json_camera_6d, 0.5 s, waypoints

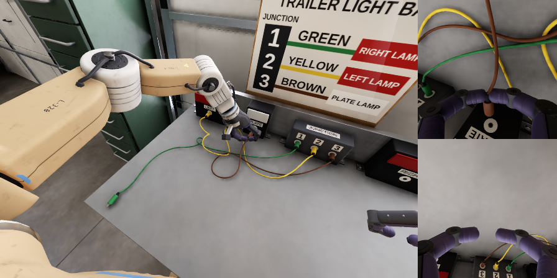R 297 155 265, 6 58 81, -94 -25 25, 20, tips 0 -18 130, 0 18 130. L 149 7 613, 53 59 61, -76 1 65, 1, tips 0 10 130, 0 -8 130. Base. Head 21 45. Camera 478, 0 -70 -71
{"right": {"position": [0.297, 0.155, 0.265], "rotation": [-0.348, 0.775, -0.527, -0.936, -0.251, 0.248], "gripper": 0.020, "thumb": [0.000, -0.018, 0.130], "index": [0.000, 0.018, 0.130]}, "left": {"position": [0.149, 0.007, 0.613], "rotation": [-0.377, 0.808, -0.453, -0.758, 0.013, 0.653], "gripper": 0.001, "thumb": [0.000, 0.010, 0.130], "index": [0.000, -0.008, 0.130]}, "base": [0.000, 0.000, 0.000], "head": [0.363, 0.788]}

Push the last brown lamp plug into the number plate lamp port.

{"right": {"position": [0.298, 0.155, 0.265], "rotation": [-0.348, 0.776, -0.527, -0.936, -0.251, 0.249], "gripper": 0.020, "thumb": [0.000, -0.018, 0.130], "index": [0.000, 0.018, 0.130]}, "left": {"position": [0.158, -0.005, 0.627], "rotation": [-0.385, 0.805, -0.451, -0.754, 0.008, 0.657], "gripper": 0.000, "thumb": [0.000, 0.002, 0.125], "index": [0.000, 0.004, 0.123]}, "base": [0.000, 0.000, 0.001], "head": [0.363, 0.788]}
